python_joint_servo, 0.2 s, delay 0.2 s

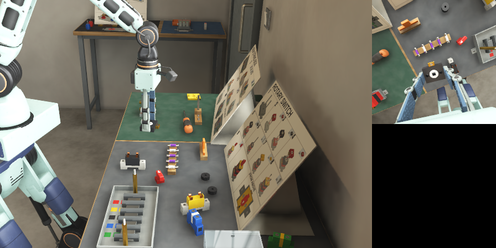R joints -23 20 -2 111 0 49 14, 438 161 134, 0 -1 -100, 14 -99 1, 57. Torso joints 367. Base. Camera 866 -865 681, -25 86 -45, 96 29 2
arm.servo_j([-0.406, 0.341, -0.029, 1.944, 0.001, 0.861, 0.240])
arm.gripper.move(0.057)
torso.move(0.367)
base.move(0.000, 0.000, 0.000)

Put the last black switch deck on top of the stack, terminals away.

arm.servo_j([-0.492, 0.368, 0.040, 1.919, -0.012, 0.860, 0.245])
arm.gripper.move(0.047)
